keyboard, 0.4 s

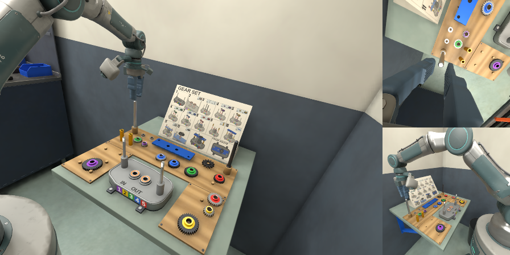R -232 295 817, 1 100 -1, -32 -1 -95, 25. Base. Camera 503, 7 45 89, 99 -16 0

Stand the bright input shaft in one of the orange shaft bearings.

> a1 w1
